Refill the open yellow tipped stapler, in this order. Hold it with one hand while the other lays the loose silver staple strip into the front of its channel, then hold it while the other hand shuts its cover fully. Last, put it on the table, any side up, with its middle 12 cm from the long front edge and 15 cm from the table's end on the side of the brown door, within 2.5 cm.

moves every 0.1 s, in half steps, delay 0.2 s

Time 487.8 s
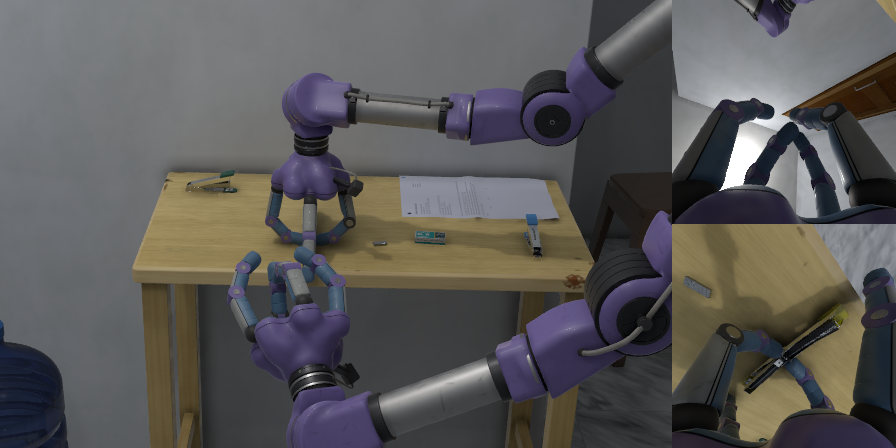C524 R491716699500600501400500499013t500484661i630500670m500516661r362500664 L484669587473453584484588544000t500525679i532500679m500513656r468500679

R501498498i492500504
R501494498
R501490498r508500506
R500484500i494500503r508500505
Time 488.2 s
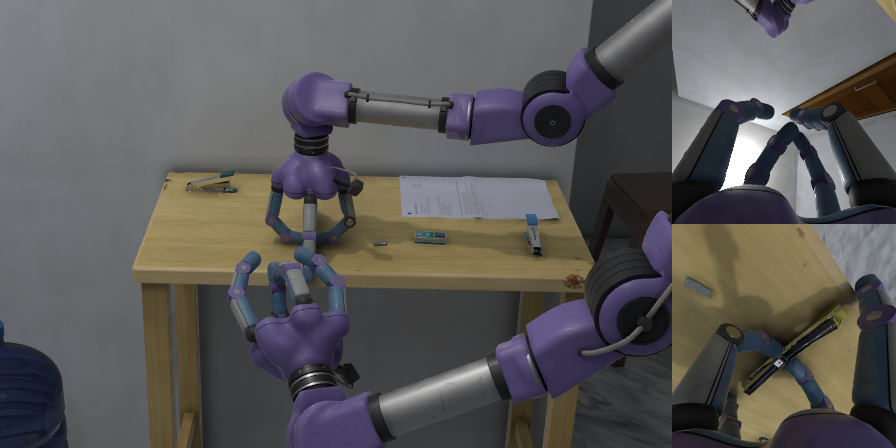C524 R491715699500600501400500499013t500484661i623500674m500516661r364500666 L484669587473453584484588544000t500525679i532500679m500513656r468500679

R498476493
R494464482494498501500
R492452468491494498500i497500501r504500502
R490438454490490497500r506500503
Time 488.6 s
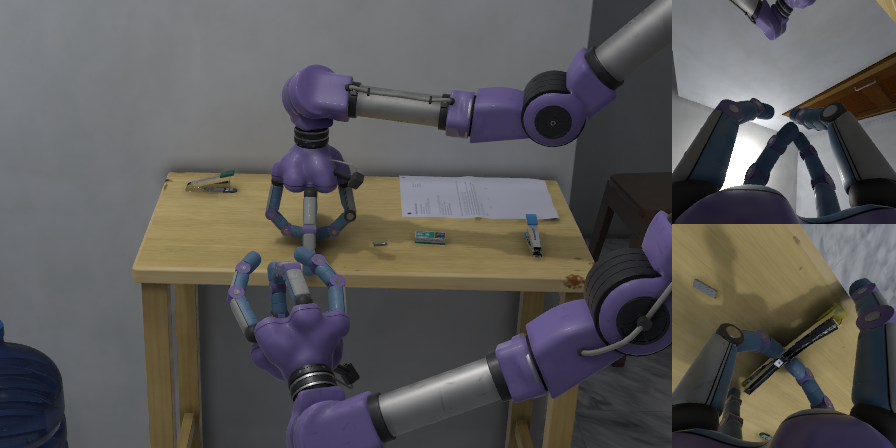C524 R491711697500600500400500498013t500484661i618500676m500516661r373500672 L484669587473453584484588544000t500525679i532500679m500513656r468500679

R488428442487490497500
R484422434485488496500r505500502
R482420430485486496500r505500502
R483418428485486496500
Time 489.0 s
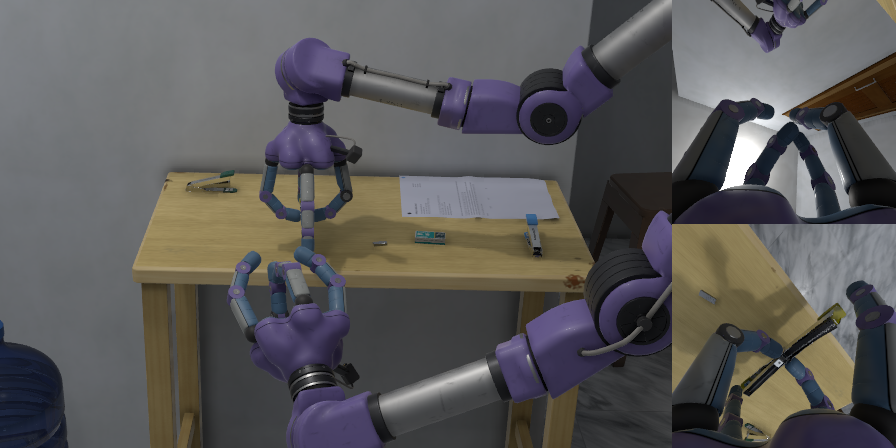C524 R489698687501600492400500492013t500484661i616500677m500516661r379500675 L484669587473453584484588544000t500525679i532500679m500513656r468500679

R483420425485488496500r504500502
R481426424485488496500
R482432417485488496500 L495498506
R480436413488490496500 L492496517501498498500
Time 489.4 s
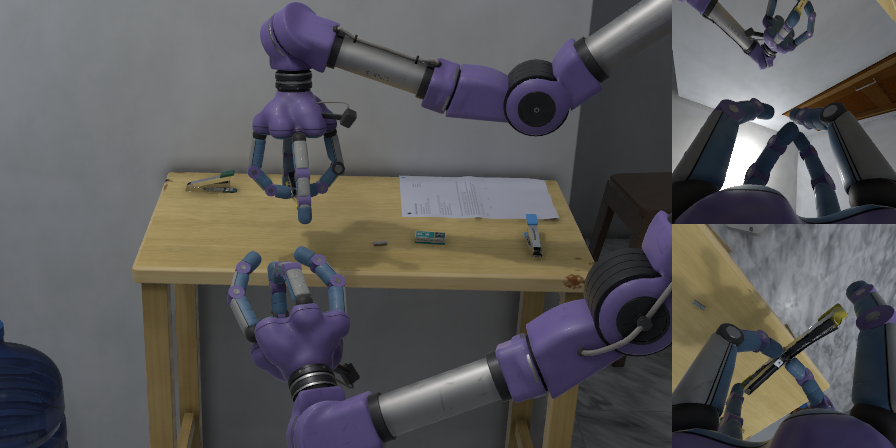C524 R485681671504598482402501482013t500484661i616500677m500516661r383500677 L484669587473453584484588544000t500525679i532500679m500513656r468500679

R478442409490492497500 L486492534
R478448406490492497500 L480492551503498500500
R478450406491492498500 L473484570504498501500
R479450404491492498500 L472480587503498500500
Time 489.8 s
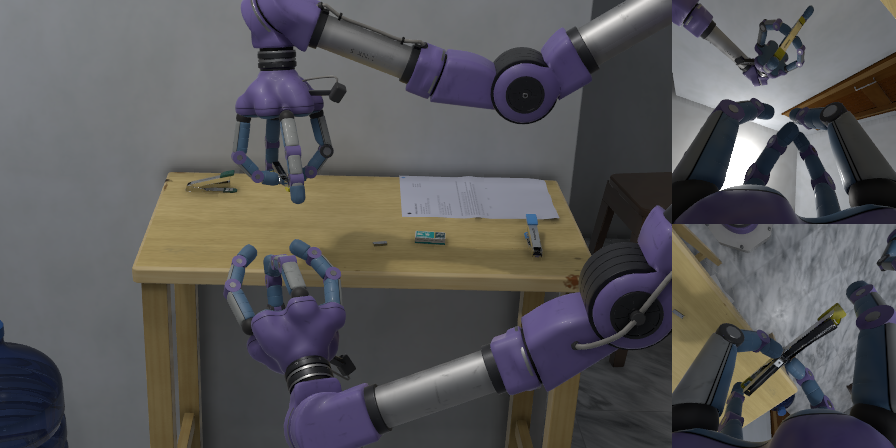C524 R481668652508596475403501475013t500484661i616500677m500516661r385500677 L482668592472452583484588545000t500525679i532500679m500513656r468500679

R480452405491492498500 L476478588
R481454411491494498500 L484482579
R482460422491494498500 L488486560500500500500
R487466436493494499500 L493490538
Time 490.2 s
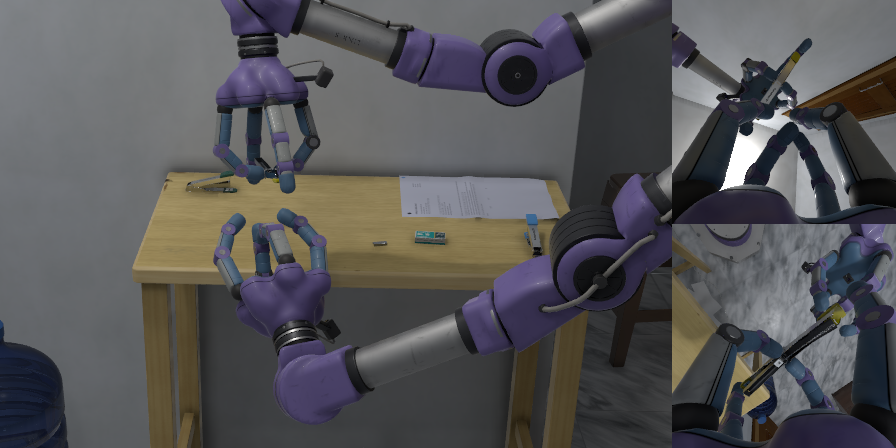C524 R477658632511595470405501470013t500484661i616500677m500516661r385500677 L476664609471450582483587547000t500525679i532500679m500513656r468500679

R489476456494496501500 L497496520
R493486474 L499500507
R496494489
hold
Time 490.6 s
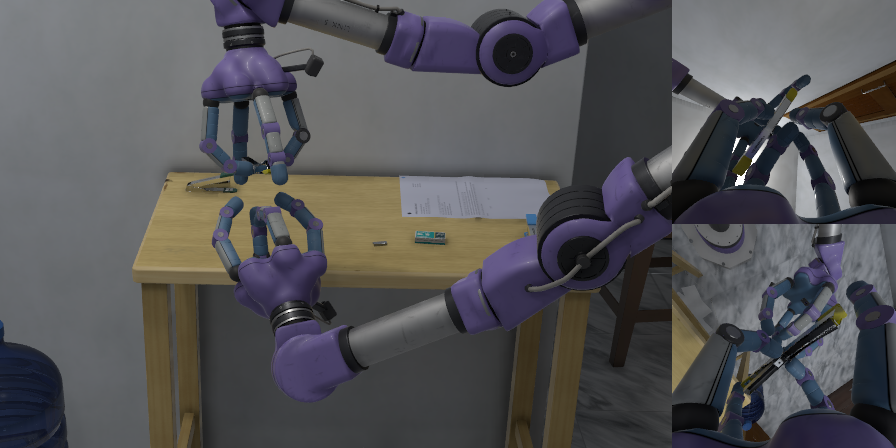C524 R475651620513593466406501466013t500484661i616500677m500516661r385500677 L475662617471450582483586547000t500525679i532500679m500513656r468500679

hold
hold
R500500500497500500500 L499498502
R500498500496500499500 L498496503
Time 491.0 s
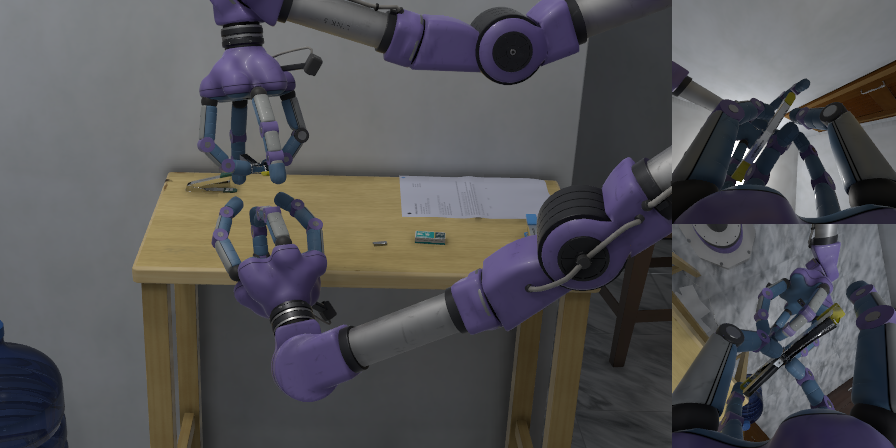C524 R474651619513593466406500466013t500484661i616500677m500516661r385500677 L475662617471450582483587547000t500525679i532500679m500513656r468500679

R499500502494500498500 L497492508
R499500502492500497500 L496488512
R500500503492500497500 L495484516
L495482519
